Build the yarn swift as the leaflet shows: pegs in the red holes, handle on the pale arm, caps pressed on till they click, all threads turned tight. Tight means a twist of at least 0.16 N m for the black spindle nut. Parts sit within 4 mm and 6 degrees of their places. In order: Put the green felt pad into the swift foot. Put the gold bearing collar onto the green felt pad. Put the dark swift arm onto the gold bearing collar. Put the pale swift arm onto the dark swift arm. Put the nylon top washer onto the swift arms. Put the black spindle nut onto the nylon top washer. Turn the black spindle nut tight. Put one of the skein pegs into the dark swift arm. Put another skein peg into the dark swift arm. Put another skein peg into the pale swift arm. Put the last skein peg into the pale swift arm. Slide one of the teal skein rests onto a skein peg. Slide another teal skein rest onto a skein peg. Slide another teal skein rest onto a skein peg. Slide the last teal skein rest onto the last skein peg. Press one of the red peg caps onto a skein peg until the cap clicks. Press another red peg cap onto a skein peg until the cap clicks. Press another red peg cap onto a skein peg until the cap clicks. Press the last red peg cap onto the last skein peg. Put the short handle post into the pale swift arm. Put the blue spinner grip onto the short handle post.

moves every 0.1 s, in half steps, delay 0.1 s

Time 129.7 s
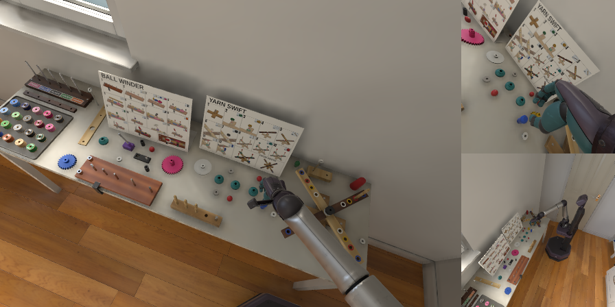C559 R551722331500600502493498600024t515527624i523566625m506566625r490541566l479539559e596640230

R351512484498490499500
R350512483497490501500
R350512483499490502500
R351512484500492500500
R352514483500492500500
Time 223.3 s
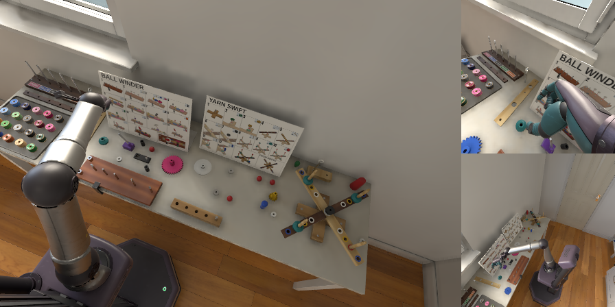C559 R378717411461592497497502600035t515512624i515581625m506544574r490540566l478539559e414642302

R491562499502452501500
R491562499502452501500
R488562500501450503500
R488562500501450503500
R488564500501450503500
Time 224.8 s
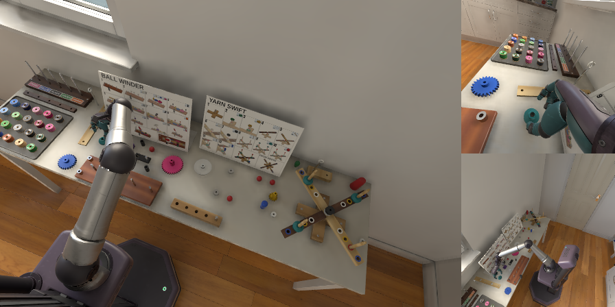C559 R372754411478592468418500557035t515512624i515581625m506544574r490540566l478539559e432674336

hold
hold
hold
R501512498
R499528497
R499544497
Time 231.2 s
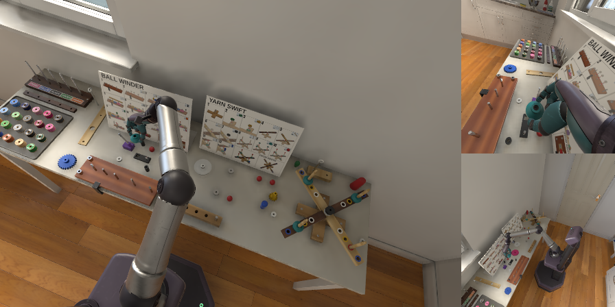C559 R426726391478592467417500556025t516518625i515574625m506544568r490542560l479541554e479665311

B500432500
B500430500
Rt502505499i500496500r500499501 B499428500
B499426500
B500426500
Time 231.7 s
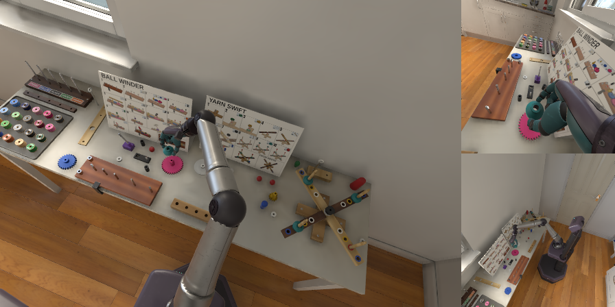C559 R462726377478592467417500556025t516519625i515574626m506544568r490541560l479540554e514665298

B500426499
B500426499
Rt499504499i500494499 B500426500
B500427500
B500428500
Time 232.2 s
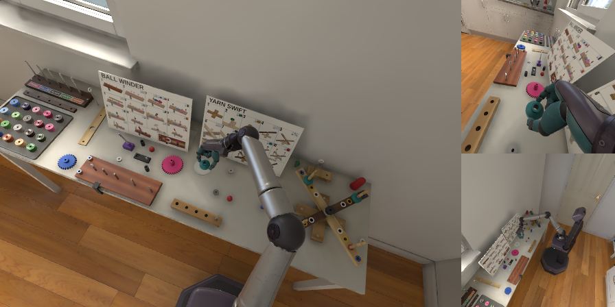C559 R500726363478592467417500556025t517519624i515574626m506544568r490541561l479540554e552665284

B500429500
B499431500
B499433500
B500436500
B500439500
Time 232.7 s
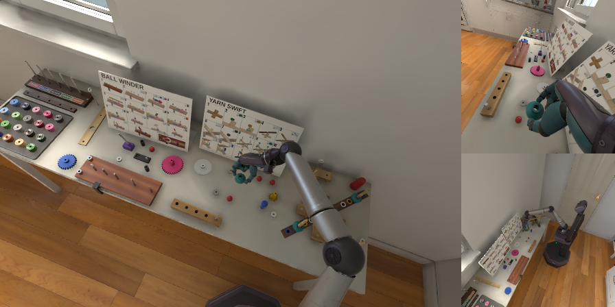C559 R535726350478592467417500556025t516518624i514574625m506544568r490541561l479540554e588665270

B500442500
B500445500
B500449500
B500453500
R499498497 B500457500
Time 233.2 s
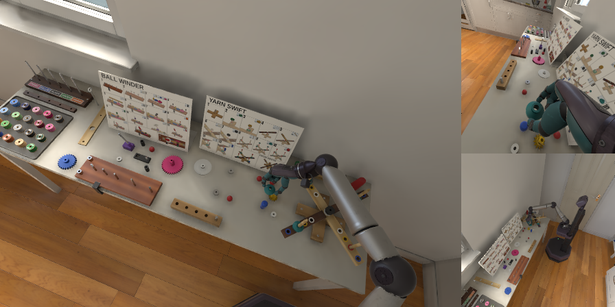C559 R564726339478592467417500556025t516518624i514574625m506544568r490541561l479540554e618665259

B500461500
B500466500
Rt499505500 B500471500
B500476500
B500481500
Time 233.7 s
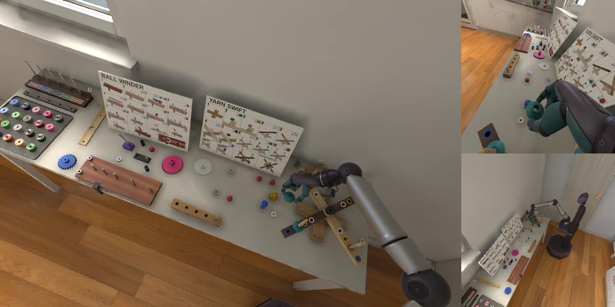C559 R582726333478592467417500556025t516518624i514574625m506544568r490541561l479540554e637665252

B500487500
B500492500
hold
hold
hold
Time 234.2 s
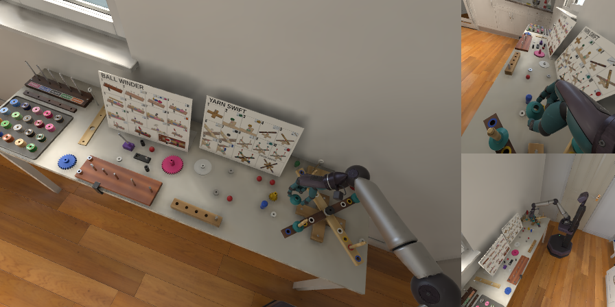C559 R586726331478592467417500556025t515518624i514574625m506544568r490541561l479540554e643665250

R519492488500504500500
R540486475500510500500
R571476458500516500500
R594470444500522500500
R613466434500526500500
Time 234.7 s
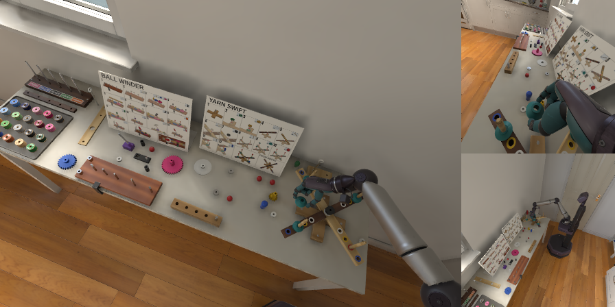C559 R593724327477592469421501561025t515518624i514574625m506544568r490541561l479540554e645662246

R622464428500528500500
R625462425500528500500
R625462425500528500500
R625462425500528500500
R625462425500528500500
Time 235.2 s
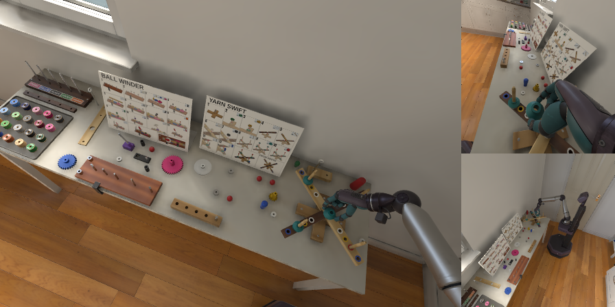C559 R617717314471592474434500575025t515518624i514574625m506544568r490541561l479540554e652650225

R625462425500528500500
R625464425500528500500
R623474426498528499500
R615486431498526499500t500506499i501494499
R587508447500520500500i501495499
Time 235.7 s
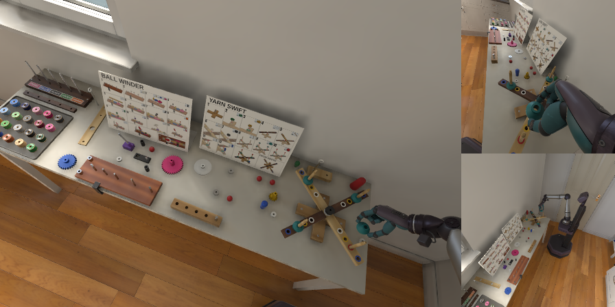C559 R641710299466592481450500587025t515518624i514574625m506544568r490541561l479540554e650643207

R556528464499514502500t500505499
R527528481
hold
hold
hold
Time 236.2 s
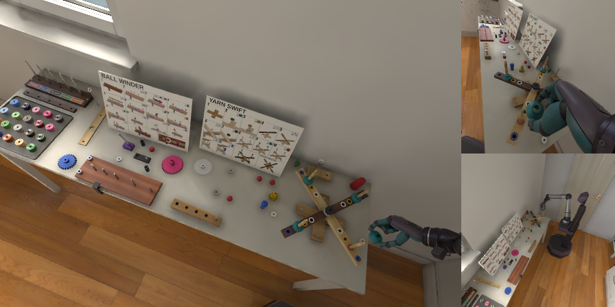C559 R651714294464592483457500590025t515518624i515573625m506544568r490541561l479540554e650642202

hold
Rt501506500
Ri501494499r500501499
R494500494t501507499m500500499
R481504489t501506499i501495499
R469506482498500499500t501505499i500496500
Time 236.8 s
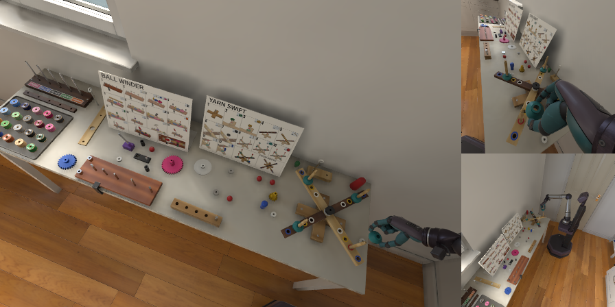C559 R650714294464592483457500590025t515519624i515573625m506544567r490542560l479540554e650642202

R459508478
R463510480m500500501
R476514486r499500500
R489518491
R498518496
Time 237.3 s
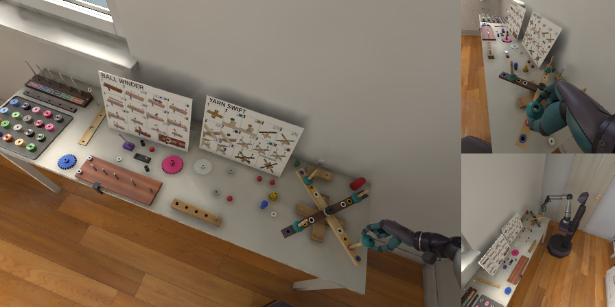C559 R644717291465592482457501590025t516519624i515574626m506544568r490542560l479540554e646640200

R499520497
R499520497
R499520497
R499524497
R501536498
